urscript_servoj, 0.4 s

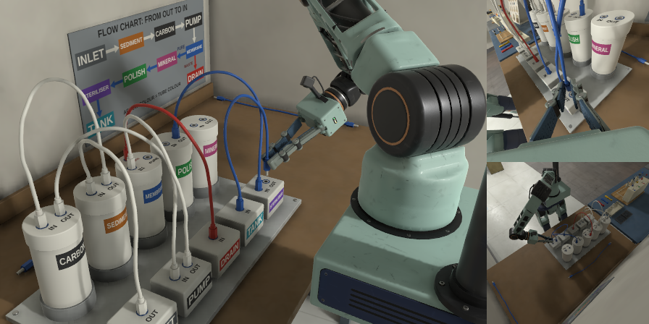R joints 38 66 -38 95 -111 -98 9, 362 -262 116, 42 73 -54, 87 -49 0, 14. Torso joints 431. Base. Camera -51 606 626, 43 -77 -48, -87 -49 1
servoj([0.6627, 1.1438, -0.6591, 1.6575, -1.9291, -1.7066, 0.1522])
rq_move(229)
set_torso([0.431])
set_base([0.000, 0.000, 0.0000])

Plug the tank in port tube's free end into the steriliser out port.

servoj([0.6661, 1.1521, -0.6554, 1.6527, -1.9240, -1.7028, 0.1507])
rq_move(255)
